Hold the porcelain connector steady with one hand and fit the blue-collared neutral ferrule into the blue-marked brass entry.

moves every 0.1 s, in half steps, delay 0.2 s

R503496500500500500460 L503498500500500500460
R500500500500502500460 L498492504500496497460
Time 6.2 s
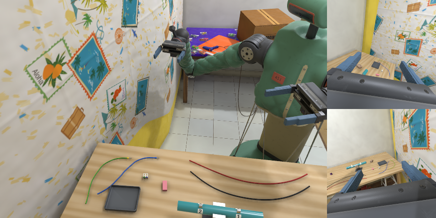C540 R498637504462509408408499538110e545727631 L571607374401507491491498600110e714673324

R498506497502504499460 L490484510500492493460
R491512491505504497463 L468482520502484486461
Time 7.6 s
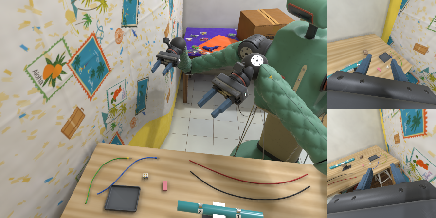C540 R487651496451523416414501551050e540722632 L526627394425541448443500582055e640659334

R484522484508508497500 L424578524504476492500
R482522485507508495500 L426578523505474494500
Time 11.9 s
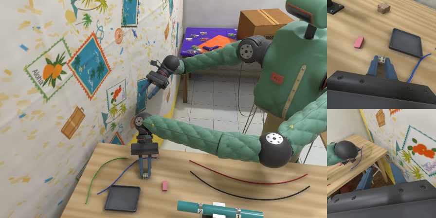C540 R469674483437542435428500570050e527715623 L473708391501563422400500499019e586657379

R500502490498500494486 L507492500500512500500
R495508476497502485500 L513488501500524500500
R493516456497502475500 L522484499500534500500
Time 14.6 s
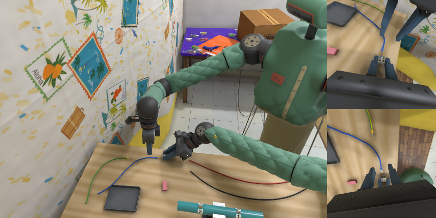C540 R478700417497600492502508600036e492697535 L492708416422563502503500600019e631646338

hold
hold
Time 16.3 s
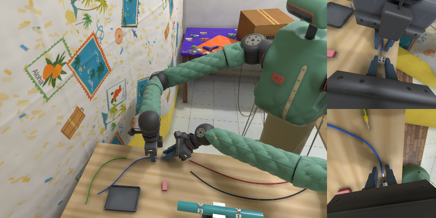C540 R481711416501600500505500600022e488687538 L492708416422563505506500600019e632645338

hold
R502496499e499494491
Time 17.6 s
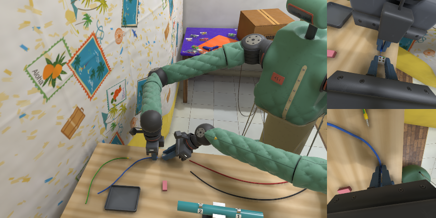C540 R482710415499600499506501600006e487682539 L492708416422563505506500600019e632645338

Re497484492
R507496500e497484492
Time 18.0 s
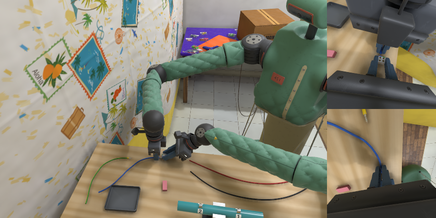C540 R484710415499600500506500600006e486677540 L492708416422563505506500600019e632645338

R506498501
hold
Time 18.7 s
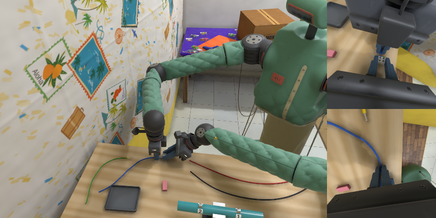C540 R484710415499600499506501600006e485676540 L492708416422563505506500600019e632645338

R504498499
hold
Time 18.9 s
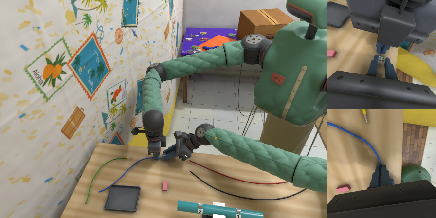C540 R483710415500600499506501600006e485676540 L492708416422563505506500600019e632645338

R507496500
hold
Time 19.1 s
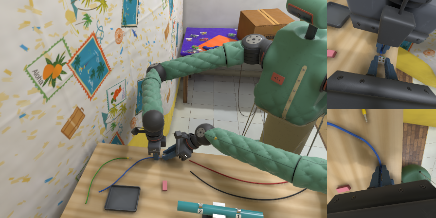C540 R484710415500600499506501600006e485676540 L492708416422563505506500600019e632645338

R506496501
hold
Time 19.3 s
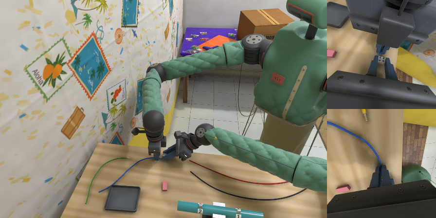C540 R484710415500600499506501600006e485676540 L492708416422563505506500600019e632645338

hold
hold
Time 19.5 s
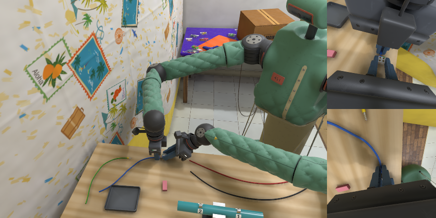C540 R484710415499600499506501600006e485676540 L492708416422563505506500600019e632645338

hold
R506496501
R507496500
R510496500
R512496499
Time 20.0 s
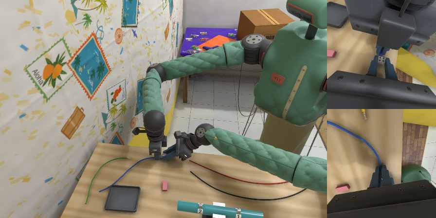C540 R485710415499600499506501600006e485676540 L492708416422563505506500600019e632645338

R512496499
R512496499
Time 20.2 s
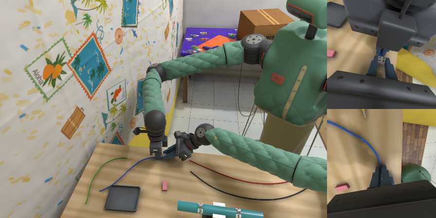C540 R485710415499600499506501600006e485676540 L492708416422563505506500600019e632645338

R512496499
R510496500
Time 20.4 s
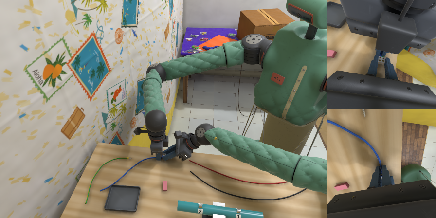C540 R486710415499600499506501600006e485676540 L492708416422563505506500600019e632645338

R507496500
hold
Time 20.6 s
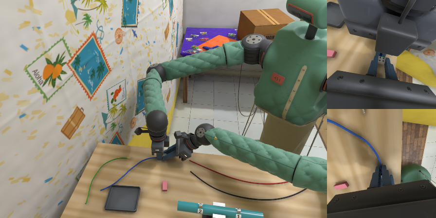C540 R487710415499600499506501600006e485676540 L492708416422563505506500600019e632645338

hold
R504496499
R503496500500500500512 L500500500500500500517
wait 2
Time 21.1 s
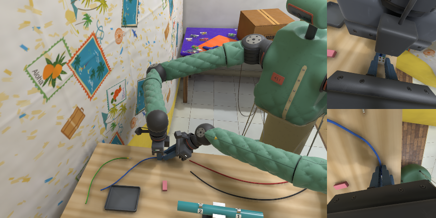C540 R487710415499600499506501600006e485676540 L492708416422563505506500600019e632645338

hold
R502494499 L504494499
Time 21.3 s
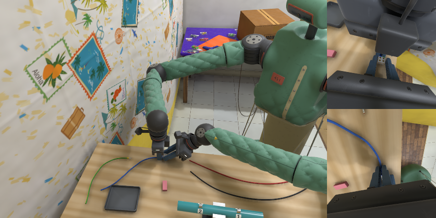C540 R487710415499600499506501600006e485676540 L492708416422563505506500600024e632645338

R499480498 L514482500
R496462498 L526468499
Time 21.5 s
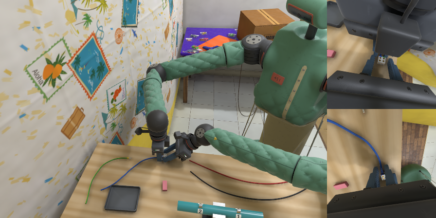C540 R487710415499600499506501600018e485676540 L492708416423563505506500600036e631645338

R490436493e493454480 L542446497
R482418485500500500522e492432474 L552432497
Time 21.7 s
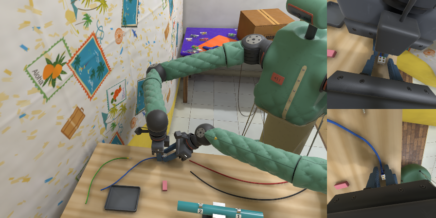C540 R487709415499600499506501600018e485676540 L492707416423563505506500600036e632645337

R477404477e493428463 L559420497
R476412473e497428461 L555422498
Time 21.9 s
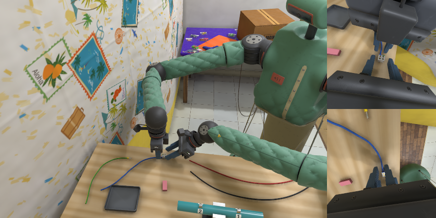C540 R486704415499600499506501600018e485672539 L496703416422563505506500600036e635642336

R476424473e499436457 L546430499
R479442478e502458464 L536446499
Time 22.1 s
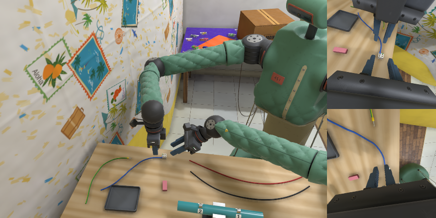C540 R483694413499600499506501600025e484664537 L502695415422563505506500600036e640637334

R489470488 L522470499
R498484494
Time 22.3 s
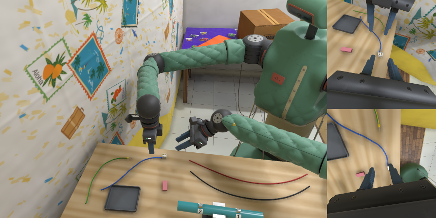C540 R480686410499600499506501600040e483656534 L507687415422563505506500600036e644632333

hold
R503498500
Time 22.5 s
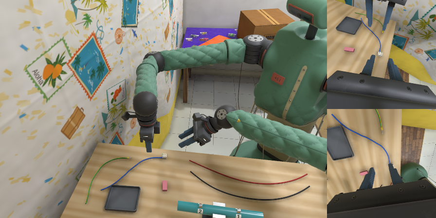C540 R479682408499600499506501600040e483653532 L509684415422563505506500600036e647629332

R503496500 L503496500
hold
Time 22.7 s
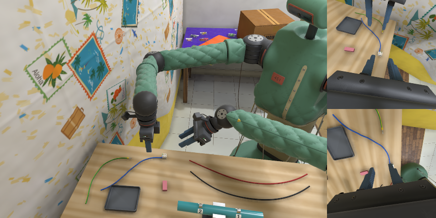C540 R479682408499600499506501600040e483653532 L509684415423563505506500600036e647629332

L503496500
hold
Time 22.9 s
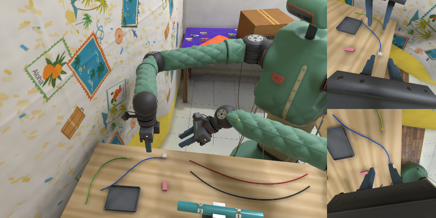C540 R478682408499600499506501600040e483653532 L509684415423563505506500600036e647629332

hold
hold
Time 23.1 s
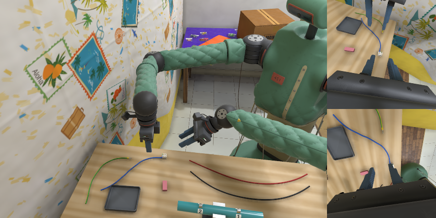C540 R479682408499600499506501600040e483653532 L509684415422563505506500600036e647629332

hold
hold
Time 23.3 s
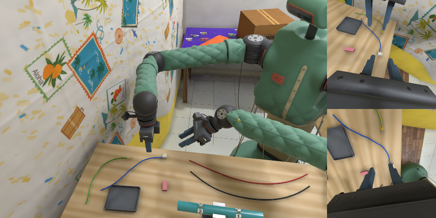C540 R479682408499600499506501600040e483653532 L509684415423563505506500600036e647629332

hold
hold
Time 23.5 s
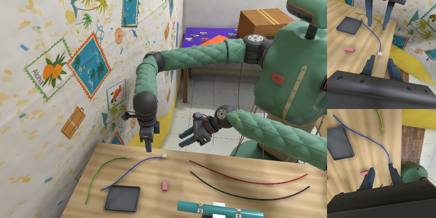C540 R479682408499600499506501600040e483653532 L509684415423563505506500600036e647629332

done
